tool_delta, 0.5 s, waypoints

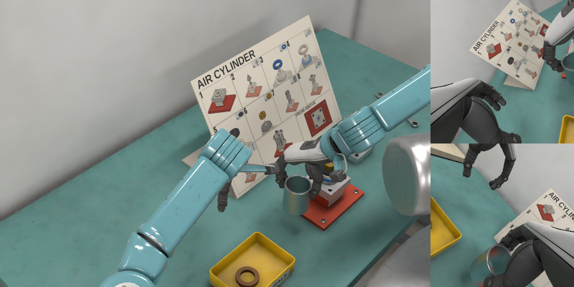R 177 881 869, 0 100 0, -82 0 57, 51, tips 15 12 124, 24 78 126, 6 77 125. L 5 833 806, 0 100 0, 26 0 -97, 57, tips 15 -10 124, 21 -83 126, 4 -83 125. Base. Camera 1005, 0 66 75, 100 0 0

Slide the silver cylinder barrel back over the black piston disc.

R412484412500500500485t501517498i499490499m500492498 L500500500500500500501t500500500i500500500m500500500 B500500500
